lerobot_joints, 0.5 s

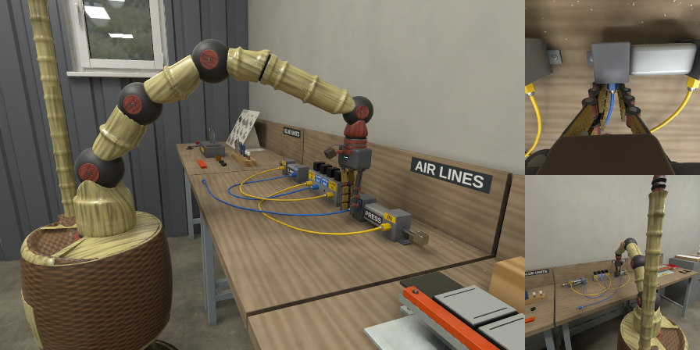R joints 41 36 14 63 0 66 -19, 581 -485 48, 0 0 -100, -38 -93 0, 16. Torso joints 56. Base. Camera -179 -942 365, 64 72 -25, 75 -67 0
{"j1.pos": 41.4, "j2.pos": 36.5, "j3.pos": 14.2, "j4.pos": 62.9, "j5.pos": -0.1, "j6.pos": 66.1, "j7.pos": -19.1, "grip.pos": 12, "t1.pos": 56.3, "forward.pos": 0.0, "left.pos": 0.0, "turn_left.pos": 0.0}

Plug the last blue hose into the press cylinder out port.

{"j1.pos": 41.4, "j2.pos": 36.6, "j3.pos": 14.1, "j4.pos": 62.7, "j5.pos": -0.1, "j6.pos": 66.3, "j7.pos": -19.1, "grip.pos": 23, "t1.pos": 56.3, "forward.pos": 0.2, "left.pos": -0.1, "turn_left.pos": 0.0}
